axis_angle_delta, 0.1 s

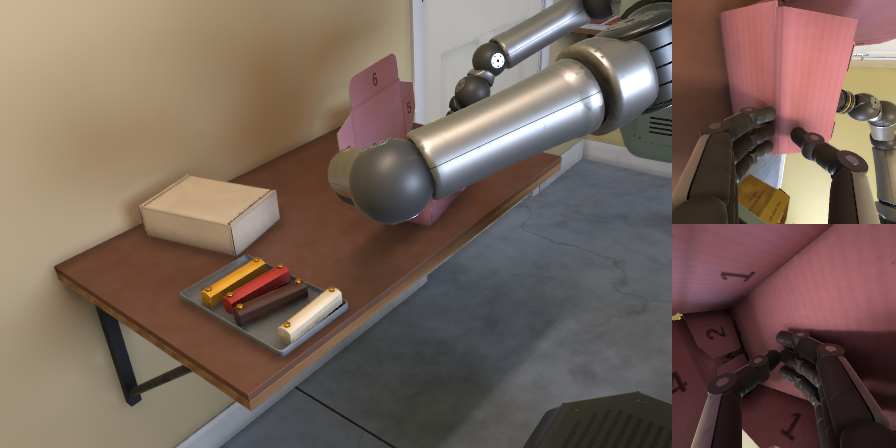R 556 -31 18, 16 62 -76, -17 -75 -65, 0, tips 0 -13 142, 23 1 146, 0 2 144, -23 0 145. L 514 91 88, 12 -88 -45, 2 -45 89, 17, tips 0 17 140, 23 -18 144, 0 -18 144, -23 -19 144. Base. Camera -146 1100 695, 57 -66 -49, -79 -61 -8

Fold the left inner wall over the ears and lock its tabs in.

right position: -0.5 0.0 -1.0; rotation: 0.39 0.92 -0.10 0.7; gripper: 0.7; thumb: 0.0 0.0 0.0; index: 0.0 0.1 0.0; middle: 0.0 1.1 0.4; ring: 0.0 0.2 0.1
left position: 0.1 -0.6 -0.5; rotation: 0.99 0.12 0.00 9.1; gripper: 4.4; thumb: 0.0 1.6 0.6; index: 0.0 -1.3 0.3; middle: 0.0 -1.3 0.3; ring: 0.0 -1.2 0.3
base: 0.0 0.0 0.0
